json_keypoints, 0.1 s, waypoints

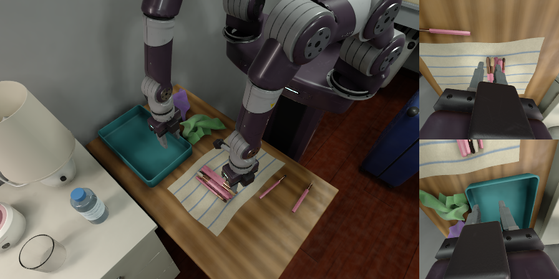R 435 -174 122, 0 0 -100, 100 1 0, 43. L 394 86 77, 0 -1 -100, 97 -25 0, 25. Base. Camera 706 275 790, -43 -42 -80, -68 73 -2
{"right": {"points": [435.6, -173.9, 242.1, 403.8, -173.9, 122.1, 467.0, -173.5, 122.0]}, "left": {"points": [393.9, 87.2, 196.5, 415.6, 80.7, 76.5, 371.9, 92.2, 76.6]}, "base": [0.0, 0.0, 0.000]}

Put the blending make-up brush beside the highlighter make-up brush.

{"right": {"points": [436.8, -173.8, 242.1, 403.8, -173.9, 122.4, 467.1, -173.5, 121.7]}, "left": {"points": [373.6, 109.3, 196.5, 393.6, 98.4, 76.6, 353.1, 118.5, 76.5]}, "base": [0.8, 0.2, 0.001]}
